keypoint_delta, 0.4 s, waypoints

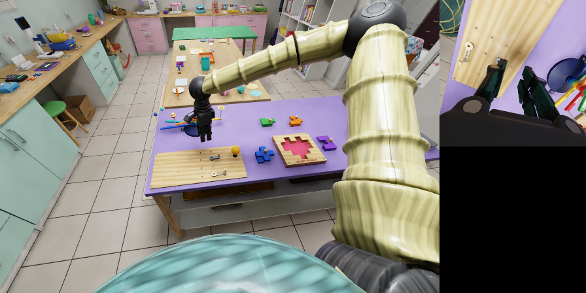R -72 539 581, -1 100 1, -35 -1 94, 34. Base. Camera 679, 0 73 68, 100 0 0

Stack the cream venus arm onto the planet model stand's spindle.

R544556372490499493512500499
